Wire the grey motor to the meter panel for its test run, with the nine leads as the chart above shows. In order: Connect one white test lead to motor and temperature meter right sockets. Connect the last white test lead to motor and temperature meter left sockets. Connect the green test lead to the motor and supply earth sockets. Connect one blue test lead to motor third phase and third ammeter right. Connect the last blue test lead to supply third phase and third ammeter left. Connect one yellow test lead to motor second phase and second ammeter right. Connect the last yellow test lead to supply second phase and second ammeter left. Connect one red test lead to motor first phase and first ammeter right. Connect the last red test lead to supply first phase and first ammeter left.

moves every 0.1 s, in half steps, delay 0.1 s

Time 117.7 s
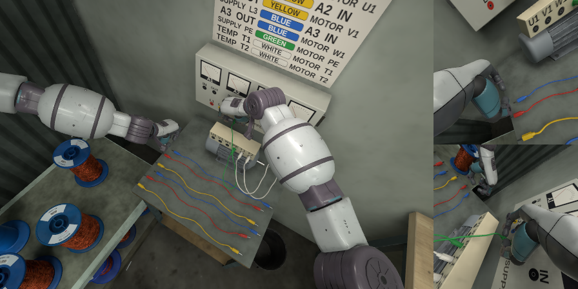C558 R527665380527592529418506557000t526544634i534567635m509556579e573620247 L460703376500600501451501413007t524462633i526422635m509446592e345595338

R495502507
hold
R495500507t502517490
R498500508
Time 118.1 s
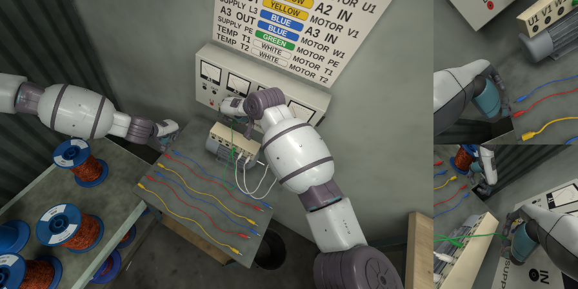C558 R527665380527592529418506557000t526543634i534567635m509556579e573620247 L460703375500600501451501413007t524462633i526422635m509446592e345595338

hold
hold
hold
R497502506t501509495i496491494
R496502505t501500500i500499500
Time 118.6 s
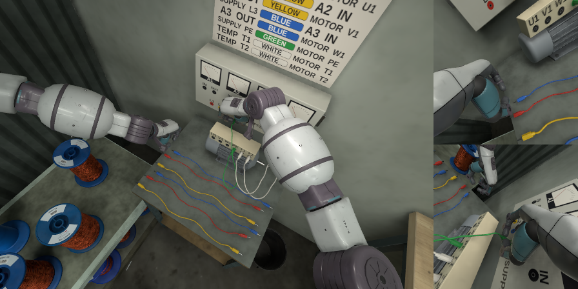C558 R527665380527592529418506557000t526543634i534567635m509556579e573620247 L460703375501600501451501413007t524462633i526422635m509446592e345595338

Rt500499500i501500500
R498502501i502501500
R499502498498498501500t500500499
R497504495495498503500t500499500i500502500m500500501
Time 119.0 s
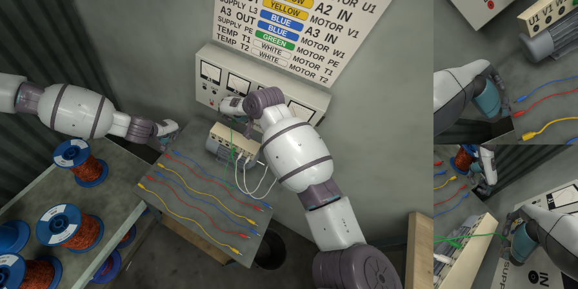C558 R527665381527592530418506556000t527541634i535568635m509556578e573620247 L460703376501600501451501413007t524462633i526422635m509446592e345595338

R496506493490496503500t499498499i498508500m500499507
R497506490489494504500t499498500i497508501
R496502489489494504500t499498500i498504501
R496504489488496502500t500499500i499500500
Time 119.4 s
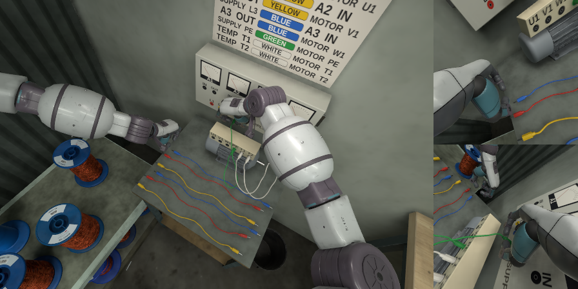C558 R526666379523594525416507553005t526539633i533575635m509555584e572620248 L460703376500600501451501413007t524462633i526422635m509446592e345595338

R497502490490496503500t499501500i497499500m500499504
R498502492492496502500t499503500m500499505
Ri496500500m500500505
R500500500498500501500m499500504
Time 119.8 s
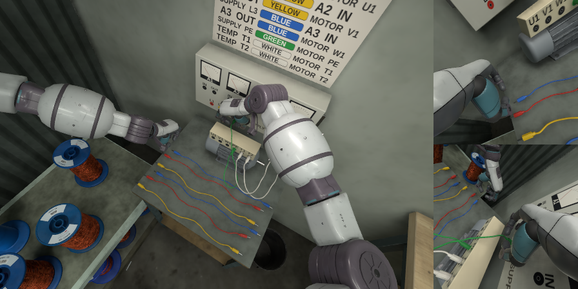C558 R525667376521596519414509550004t525540634i530575636m509554589e571620250 L460703376501600501451501413007t524462633i526422635m509446592e345595338

hold
Ri499500500m500500501
Rt500502500i500498500
Rt500505500i500495500
R501502502i500495500
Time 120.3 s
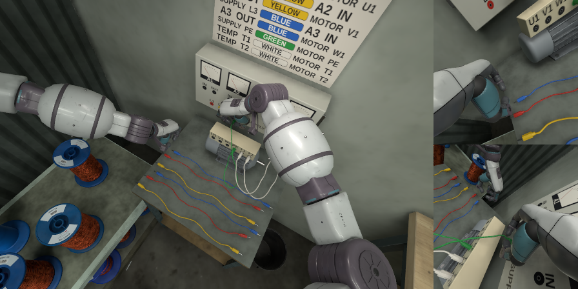C558 R525667376520596518414509550002t524542634i527574636m509554592e570620250 L460703376501600501451501413007t524462633i526422635m509446592e345595338

Rt499504500i500495500
Rt499499500i500498500
Rt500505497i501494497m500500499
R501500502t501512493i502489493m500500496
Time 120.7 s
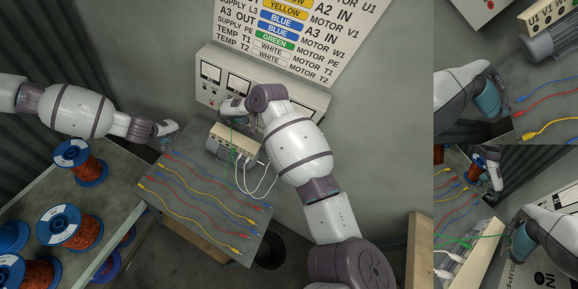C558 R525667376520596518414509550000t524545634i527570636m509554592e570620250 L460703376501600501451501413007t524462633i526422635m509446592e345595338

R502500503t502517491i503485491
Rt502515492m500500496
R502502508m500500496
R505504513m500500496
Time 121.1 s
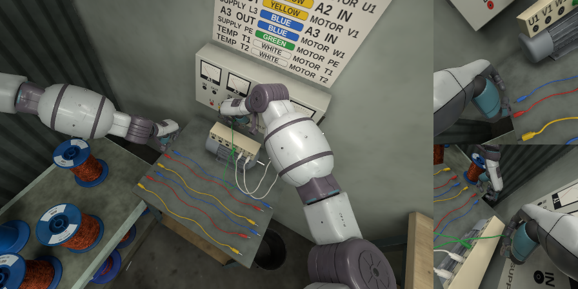C558 R526667376520596518414509550000t525547632i529567634m509554588e570620250 L460703376501600501451501413007t524462633i526422635m509446592e345595338

R506504515m500500496
R508504518m500500496
R510506522
R513506523m500500497
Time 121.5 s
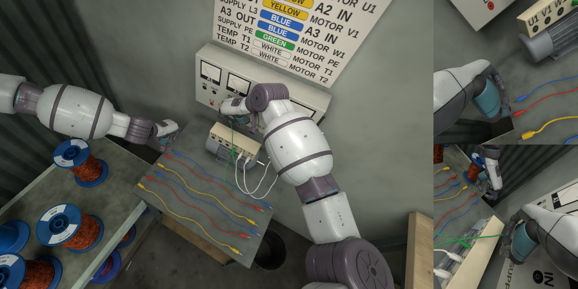C558 R526667377520596519414508550000t527547632i530567634m509554583e569620251 L460703375501600501451501413007t524462633i526422635m509446592e345595338

R516506523
R516508523m500501498
hold
hold
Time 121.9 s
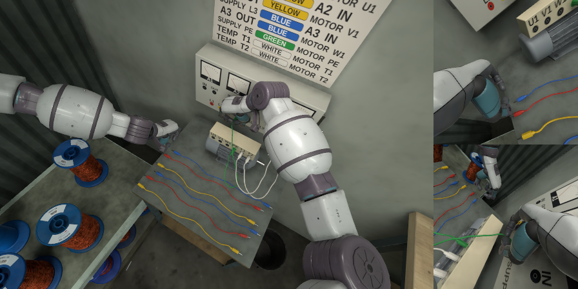C558 R527667379520596519414508550000t529547631i530567634m509555580e568620252 L460703375501600501451502413007t524462633i526422635m509446592e345595338

hold
R511506515
R508504509e500492504
R505504504e503492501
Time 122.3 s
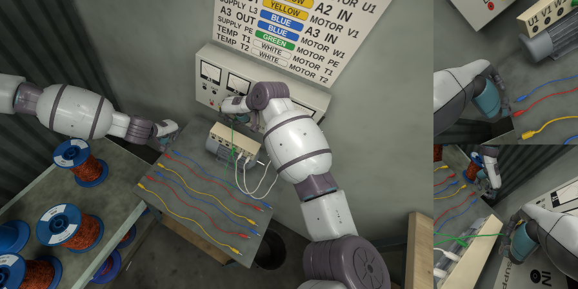C558 R527667379520596519414509550000t529547631i530567634m509555579e568620252 L460703375501600501451502413007t524462633i526422635m509446592e345595338

R503502501
R499502498
R497500495
hold
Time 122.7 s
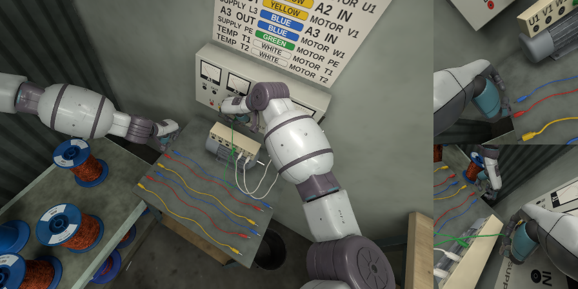C558 R527667378520596519414509550000t527547632i529567634m509555579e570619251 L460703376501600501451501413007t524462633i526422635m509446592e345595338

hold
hold
Rt500513494i501488493
R498500501t499504498i500496497m500499505
Rt499495501i499507500m500499511
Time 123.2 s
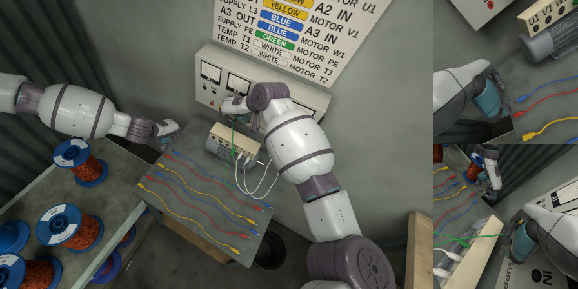C558 R527667378520596518414509550000t526547632i528567635m509555579e570619251 L460703376501600501451501413007t524462633i526422635m509446592e345595338

Rt498492502i498511501m500501510
R498500501t498492502i498510501m500501508
R497498499t499494501
R497488495t500498500i500501500
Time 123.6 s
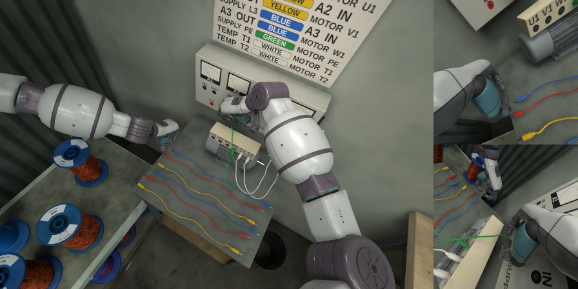C558 R526667378520596518414509550007t524539634i527578636m509555592e570619251 L460703376501600501451501413007t524462633i526422635m509446592e345595338

R495478491t500500499
R495462491i500499500
R495446491
R501428495e508460502
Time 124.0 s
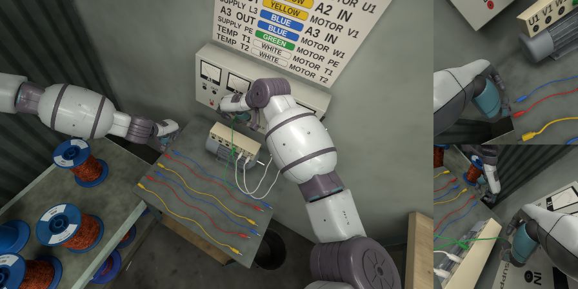C558 R525660376520596519414509550008t524538633i527578636m509555593e571617251 L460703376501600501451501413007t524462633i526422635m509446592e345595338

R505422497e505456504
R506432499e503464505
R504448500
R503472501
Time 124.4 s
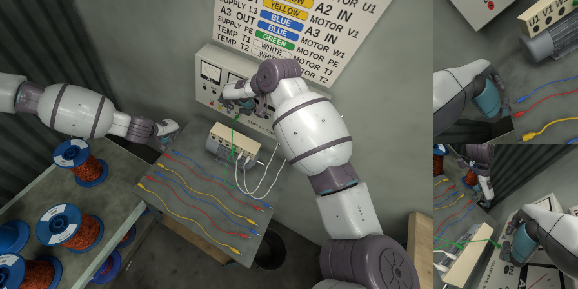C558 R526645376520596519414509550008t524538633i527578636m509555593e572609251 L460703376501600501451501413007t524462633i526422635m509446592e345595338

R501484502
R501496502
hold
hold
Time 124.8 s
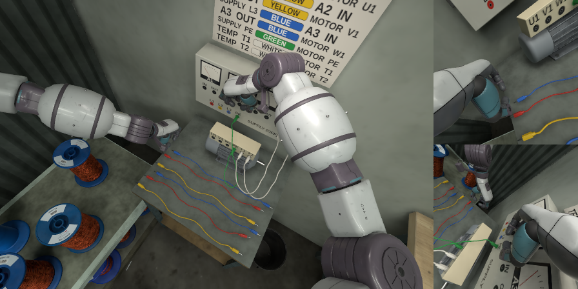C558 R526642376520596518414509550008t524538633i527578636m509555593e572607252 L460703376501600501451501413007t524462633i526422635m509446592e345595338

hold
R501494490500502500500
R504486475500504500500
R509474456501508502500
R513466437499512503500
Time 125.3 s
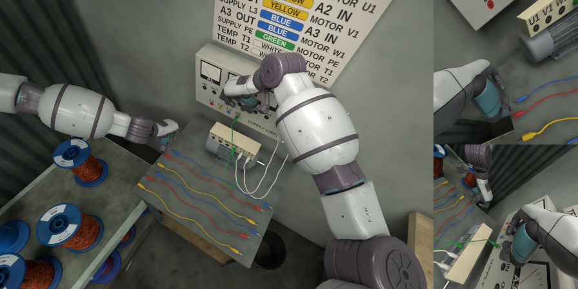C558 R527641374521596518415509551008t524538633i527578636m509555593e574607250 L460703376501600501451501413007t524462633i526422635m509446592e345595338

R524462424500518504500e549484433
R536466417500520504500e551484420
R553478419499524505500e550494414
R567492423500528507500e547500409
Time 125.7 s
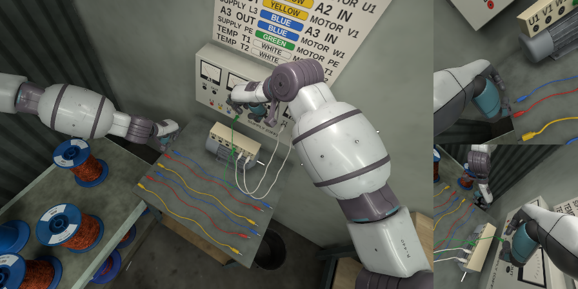C558 R532633358521596516421507561008t524538633i527578636m509555593e584604235 L460703376501600501451501413007t524462633i526422635m509446592e345595338

R578506428498530508500e543506406
R582506430500530507500e538502405
R584510429500530507500e534502402
R584510429500530507500
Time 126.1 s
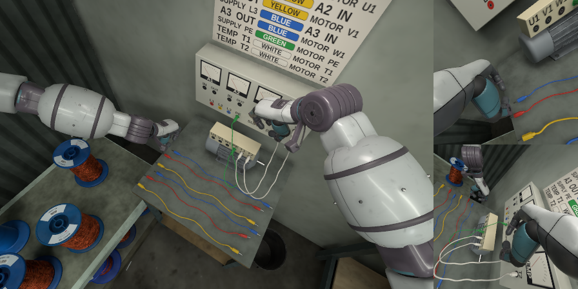C558 R547633342519597512436503577008t524538633i527578636m509555593e593604215 L460703376501600501451501413007t524462633i526422635m509446592e345595338

R585508431500530507500
R583508432500532504500
R576516436500532504500
R564528443500532507500e509498419
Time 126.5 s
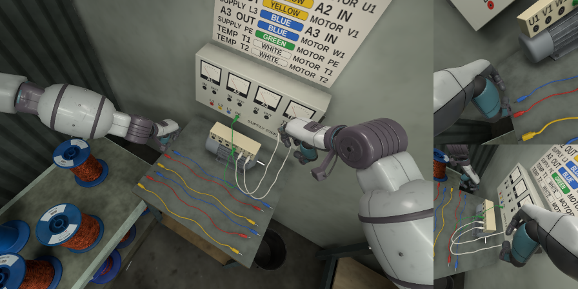C558 R566635326517598508456500590008t524538633i527578636m509555593e599605194 L460703376501600501451501413007t524462633i526422635m509446592e345595338

R547538453500534507500
R531548462500536507500
R519562469500536507500
R513564474501536506500
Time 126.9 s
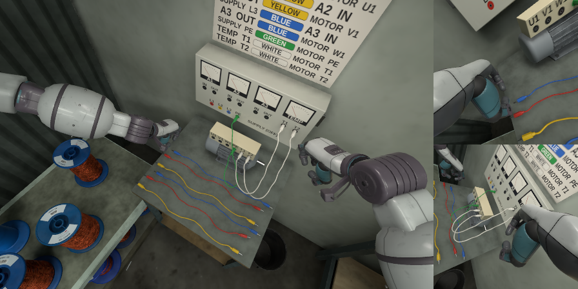C558 R577643315513599505481498598008t524538633i527578636m509555593e600606179 L460703376501600501451501413007t524462633i526422635m509446592e345595338

R509566476501536506500
R508566474500536504500
R507568473500538504500
R508568474500538507500e498512480
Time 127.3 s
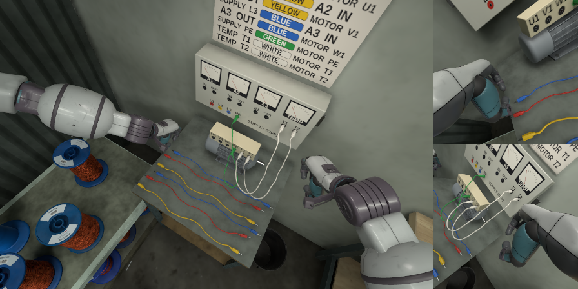C558 R579657310509600502509497600008t524538633i527578636m509555593e600611172 L460703376501600501451501413007t524462633i526422635m509446592e345595338

R506570478500534507500
R503572482500530504500
R500578488502524503500
R497580495502520503500
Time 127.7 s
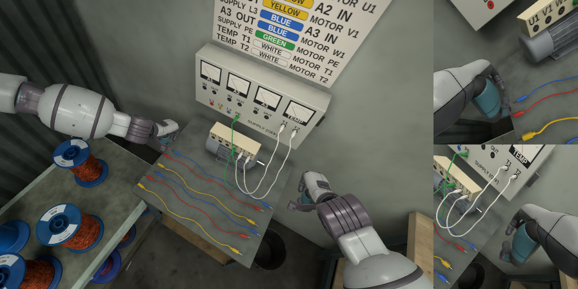C558 R580672305504600500534499594008t524538633i527578636m509555593e599615168 L460703376501600501451501413007t524462633i526422635m509446592e345595338

R493586500499516503500
R491588505499512503500e494534517
R490582506501510502500e493532516
R491570505500508500500e492530514
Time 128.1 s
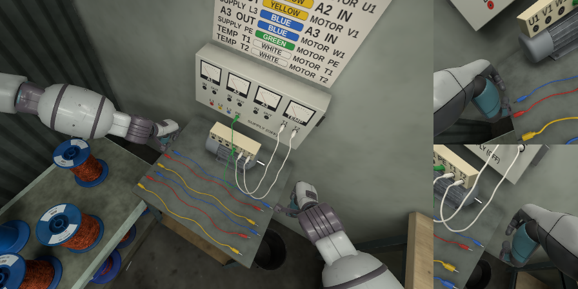C558 R579691304501600500546500589008t524538633i527578636m509555593e598622170 L460703376501600501451501413007t524462633i526422635m509446592e345595338

R494554501500506500500e493524511
R497538502
R498522501502502499500
R500508500
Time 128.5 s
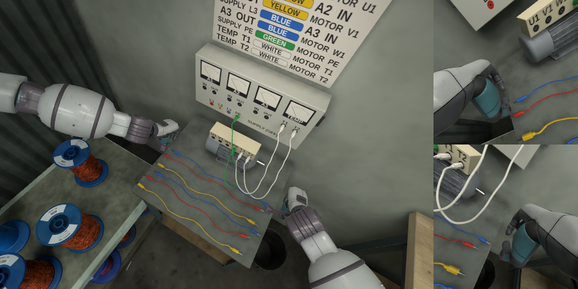C558 R578703305500600500550500587008t524538633i527578636m509555593e596628173 L460703376501600501451501413007t524462633i526422635m509446592e345595338

hold
hold
hold
R488514507 L509518495
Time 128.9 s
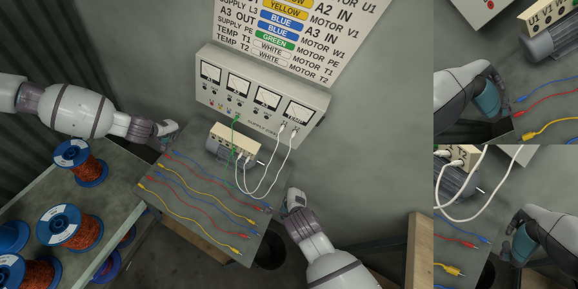C558 R578704305501600501551499586008t524538633i527578636m509555593e596628172 L460703376501600501451501413007t524462633i526422635m509446592e345595338

R476532514498502501500 L516538488
R461550525 L523558484
R458558531500504500500 L527566487e539536512
R461560525 L519562489e535534510
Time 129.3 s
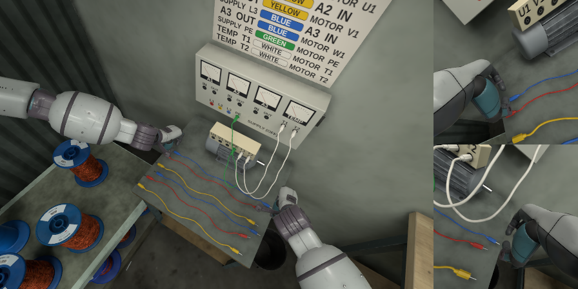C558 R571712309500600500552500586008t524538633i527578636m509555593e594633177 L464712373500600501451501413007t524462633i526422635m509446592e350599340

R474552515 L508548493e521528504
R486534508 L502528496
R492522502 L501516497
R496514500
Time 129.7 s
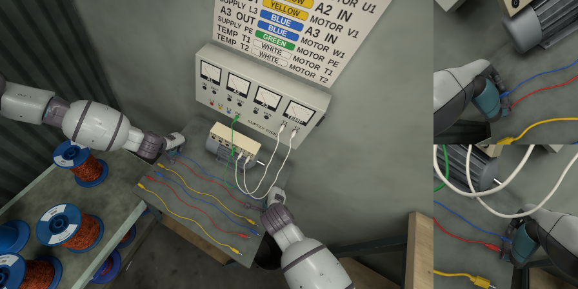C558 R567722312500600500553500585008t524538633i527578636m509555593e591640183 L466722372500600501451501413007t524462633i526422635m509446592e355605341

R497508502
L498504501
hold
Rt501500501 L500504500i500499501
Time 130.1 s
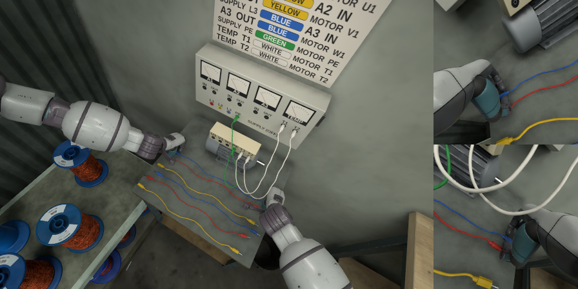C558 R566723312500600500553500585007t523539633i527577635m509555593e591641184 L466722372501600501451501413007t524462633i526423635m509446592e355606341

Ri499501500
Rt501501501i500499500 Lt500499500i500500501
R498504501t501504500i501495500 Lt500495500i500504501
Rt501504500e501496506 L498504501
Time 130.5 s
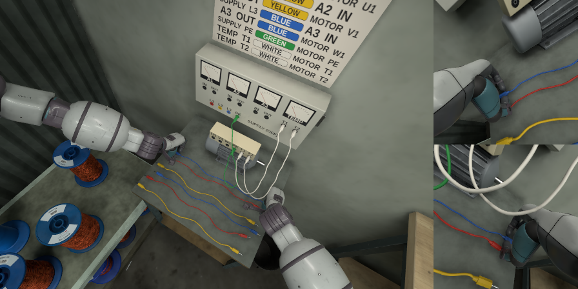C558 R566723312500600500553500585006t523540633i526577635m509555593e591641184 L466722372501600501451502413006t524461633i526423635m509446592e355606341

R499504503t500504500i500495500 Lt500496500i500504501
Ri500496501 Lt500497500i500504501
Rt500498501i500496501 Lt500497500i500504501
Rt501500499i500500499 Lt500501499i500501500
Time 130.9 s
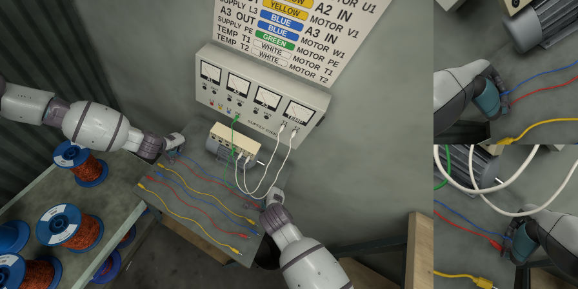C558 R566723312500600500553500585000t523543633i527571635m509555593e591641184 L466722372501600501451502413000t524456634i527428635m509446592e355606341

Rt501503498i500499498m500499497 Lt500498498i500503499m500500499
Rt501505497i500498498m500499496 Lt501495497i501505498m500501496
Rm500500496 Lt501494498i501505498
Rt501504499i501496499m500500496 Lm500500496
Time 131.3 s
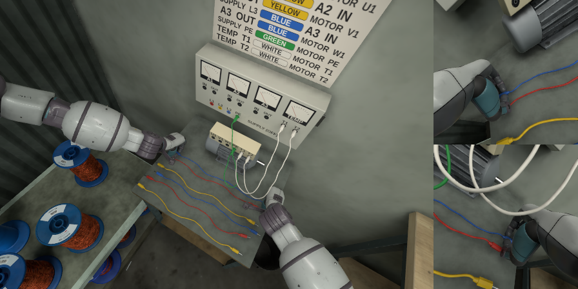C558 R566723312500600500553500585000t524544632i527571634m509554589e591641184 L466722372501600501451501413000t524456633i527430634m509446590e355606341

Rm500500496 Lm500500496
Rm500500496 Lm500500496
Rt500504499i500496499m500500496 Lm500500496
Rm500500496
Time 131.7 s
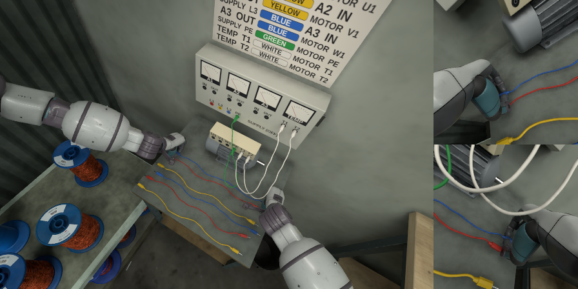C558 R566723312500600500553500585000t524544632i528570634m509554584e591641184 L466722372501600501451501413000t524456633i527430634m509446585e355606341

Rm500500496 Lm500500496
hold
Rt501505498i501495498m500501498
R500502500 L500502500m500499498
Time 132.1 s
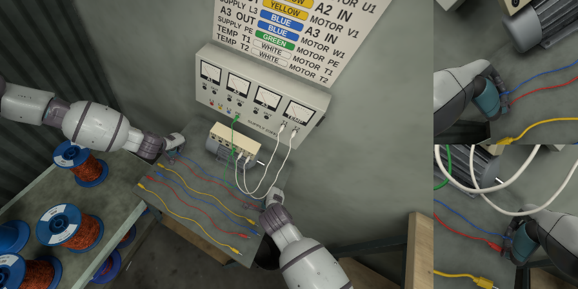C558 R566723312500600500553500585000t524544633i527570635m509555580e591641184 L466722372501600501451501413000t524456633i527430634m509446580e355606341

R500496500 L500496500
R500488500 L500488500
R498476501 L503478501
R497470502 L503470498
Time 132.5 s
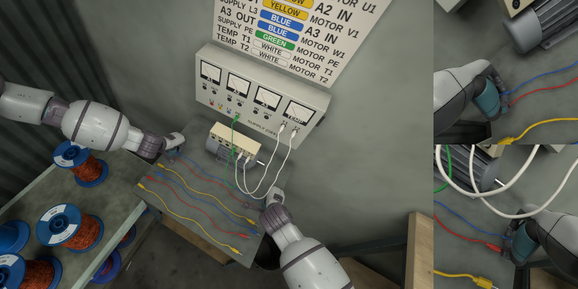C558 R566721312500600500553500585000t524544632i527570635m509555579e591640184 L466720372501600501451501413000t524456633i527430634m509445579e355605341

R495474503 L505472497
R495480503 L505480497
R497488502 L503490498
hold
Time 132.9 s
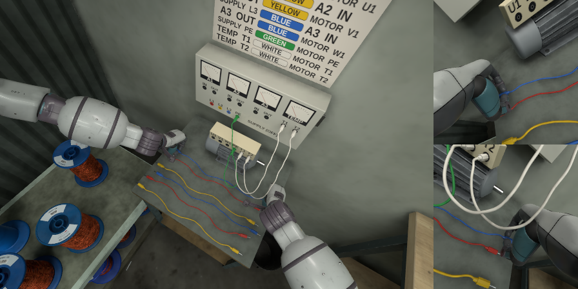C558 R565716313500600500553500585000t524544632i527570635m509555579e592639184 L467715372501600501451501413000t524456633i527430634m509445579e354603341

hold
hold
R500498500497498499500 L501496497500502500500e503494501
R499494498496492498500 L501492495501506497500e495490499
R499486498496484498500 L506486490503514494500
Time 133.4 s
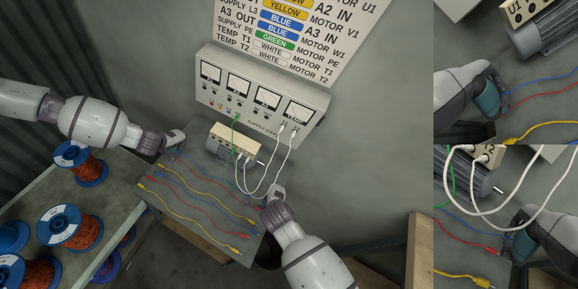C558 R565715313501600499552500585000t524544632i527570635m509555579e592638184 L467714371501600501451501413000t524456633i527430634m509445579e354602341

R495482496494478497500 L507482484504522491500
R494474494493472495500 L510474481505528488500
R495468496492466493500 L510470481505530485500
R494468494490464494500 L512468477505532485500e463490487
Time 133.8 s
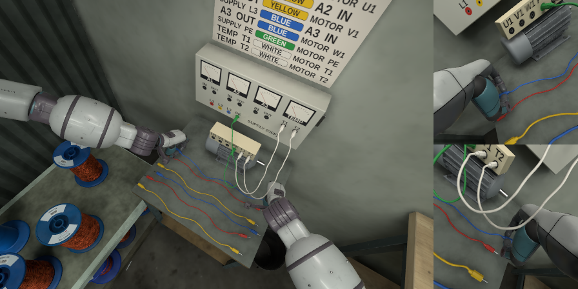C558 R564711312504600496538503593000t524544632i527570635m509555579e594634184 L469710369507600504438507422000t524456633i527430634m509445579e349601339

R494468494488464495500 L511468475505534485500e465488488
R492468491488464495500e511462503 L510466473504536484500e464490486
R489468488490464494500e510464501 L505470472504534484500e463494484
R478464478491466496500 L495468464505532485500e460494482
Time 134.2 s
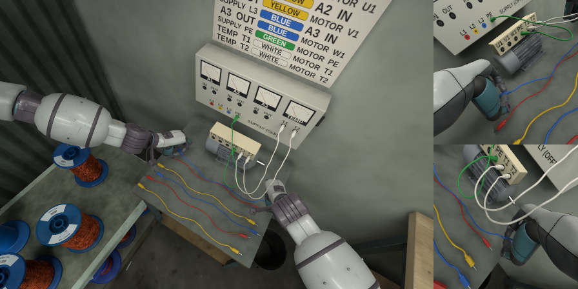C558 R563704310511599490512509599000t524544632i527570635m509555579e596627185 L472703363518598506422518440000t524456633i527430634m509445579e341599336

R466466464491468496500 L483472450505530485500e449500476
R451464447491470496500 L471472434504528486500e438500468
R440462435491472496500 L461472423504528486500e433500463
R436456435491472496500 L460474422504528486500
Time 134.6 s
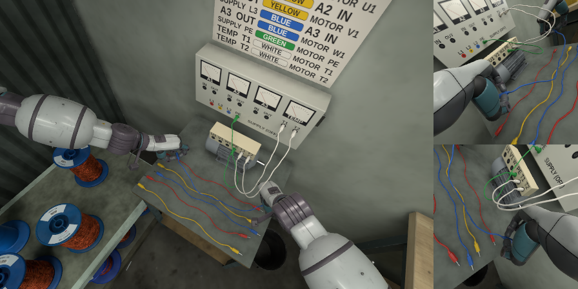C558 R556697303518598487487515598000t524544632i527570635m509555579e598621182 L470697353529596505413528460000t524456633i527430634m509445579e331598331

R433452439491472496500 L463480427503528489500
R441440458490470494500 L481482442502528487500
R450432473488468495500e505466520 L500486459504530486500
R459420493488466495500e503460537 L519492477504534486500
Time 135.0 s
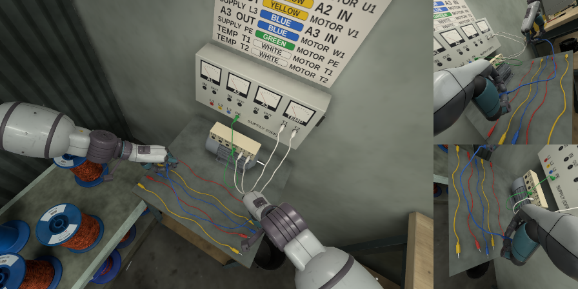C558 R543686290526596487467521592000t524544632i527570635m509555579e599616178 L463691337538592502410538480000t524456633i527430634m509445579e319598324

R467410510488466495500e502460552 L535494494504534486500
R471408521488466495500e499462563 L545496502504534486500
R474410531488468495500e495464572 L546498508504532486500
R480414546490472494500e491464581 L548494519505528488500
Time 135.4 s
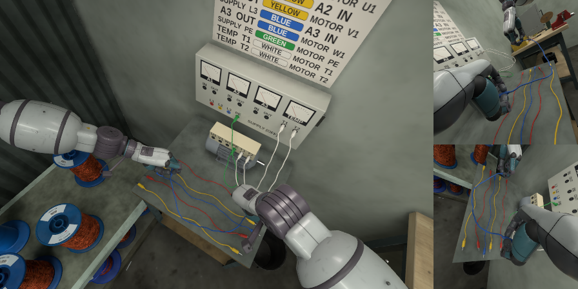C558 R535667291533594488445530578000t524544632i527570635m509555579e600608187 L470689334547588495412547505000t524456633i527430634m509445579e324599327

R488424560490474494500e488466588 L547498526504524491500
R498434577491478496500e483470591 L550498536504522491500
R504438592494480497500e477472594 L552498542504520491500
R507446597494482497500e472474592 L552500546502516492500
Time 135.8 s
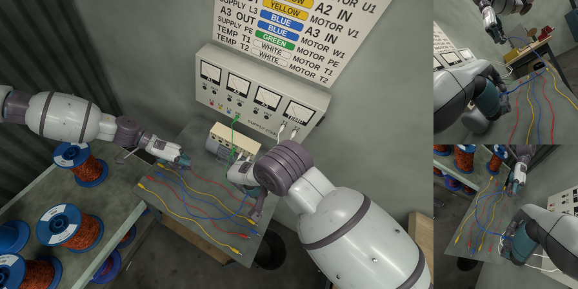C558 R533650303539591489432537564000t524544632i527570635m509555579e597601205 L481688339552585489419553523000t524456633i527430634m509445579e337601334

R509454596494484497500e468476590 L551500545503514494500
R513464596498486497500e468480581 L553496541503512494500
R517484594498488497500e466490574 L556504530502510496500
R526504594e467498567 L560502521502506496500
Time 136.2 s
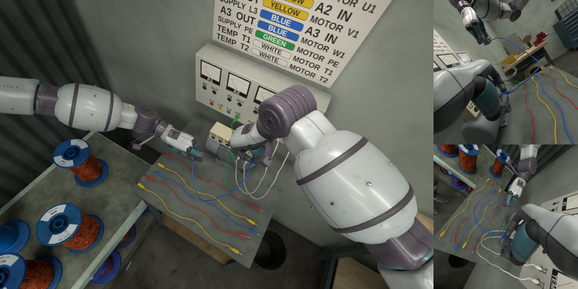C558 R535640324542590490425540553000t524544632i527570635m509555579e590596224 L492688348555582484425557534000t524456633i527430634m509445579e351603340

R533520594501496497500e467506560 L562500515
R534536589e469516555 L558506508500500500500
R533534582e469514550 L558502508
R532530569e473512541 L551502508
